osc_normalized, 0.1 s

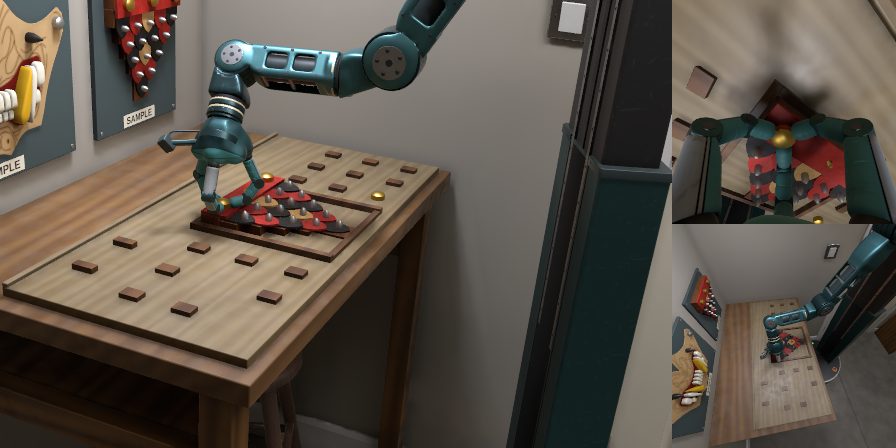R 502 -39 45, -2 -1 -100, -24 -97 2, 20, tips 0 -20 136, 16 9 136, -16 9 136. Base. Camera 336 1295 601, -2 -92 -39, -100 -1 7

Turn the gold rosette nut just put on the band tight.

[0.000, 0.001, -0.002, 0.000, -0.008, -0.329, 0.92, 0.000, 0.000, 0.000, 0.000, 0.000, 0.000, 0.000, 0.000, 0.000, 0.000, 0.000, 0.000]
